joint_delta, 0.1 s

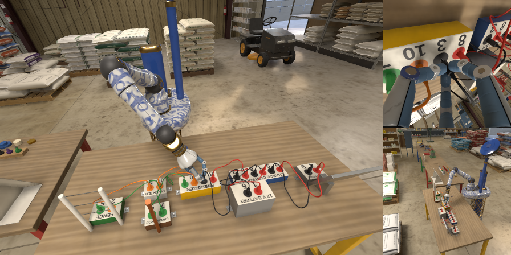R joints 28 54 46 110 -22 10 -44, 561 183 89, 27 51 -82, 39 72 58, 7, tips 0 -9 143, 12 4 145, -13 4 145. Torso joints 577. Base. Camera 1035 107 714, -80 8 -60, 14 99 -6

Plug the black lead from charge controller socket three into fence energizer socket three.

R498503498499499499500493t500501500i490498495m510498496 B500500500
